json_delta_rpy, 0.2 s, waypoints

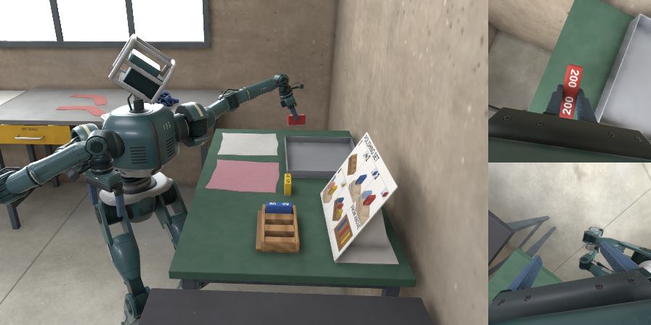R 347 -268 156, 0 -1 -100, -95 -31 0, 110. L -30 862 103, 19 34 -92, 87 -50 -1, 25. Base. Camera 1506 -613 830, -73 54 -42, 60 80 -1

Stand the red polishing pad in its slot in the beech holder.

{"right": {"position": {"x": 0.0, "y": 0.2, "z": 0.3}}, "left": {"position": {"x": 88.3, "y": -92.4, "z": 20.8}, "rotation": {"roll": -0.3, "pitch": 0.4, "yaw": 0.2}, "grip": 0.11}, "base": {"forward": 0.0, "left": -0.2, "turn_left": 0.0}}
